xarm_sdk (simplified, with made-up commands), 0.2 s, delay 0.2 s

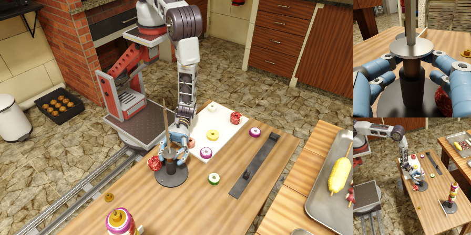R 666 -455 95, 37 -92 -15, -93 -37 0, 17, tips 19 -17 146, 18 16 146, -18 34 146, -18 -34 146. Base. Camera 1068 -861 826, -49 55 -68, 77 63 -4
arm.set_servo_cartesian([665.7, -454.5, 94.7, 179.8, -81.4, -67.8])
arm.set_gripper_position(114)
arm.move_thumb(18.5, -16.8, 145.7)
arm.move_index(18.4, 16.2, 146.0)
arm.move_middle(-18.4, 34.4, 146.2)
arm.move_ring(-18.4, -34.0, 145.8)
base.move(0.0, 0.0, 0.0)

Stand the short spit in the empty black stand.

arm.set_servo_cartesian([665.9, -453.7, 84.4, 179.9, -78.5, -67.9])
arm.set_gripper_position(15)
arm.move_thumb(18.6, 3.3, 136.7)
arm.move_index(18.4, -15.8, 128.9)
arm.move_middle(-18.4, 34.8, 146.2)
arm.move_ring(-18.4, -33.0, 146.8)
base.move(0.0, -0.1, 0.0)
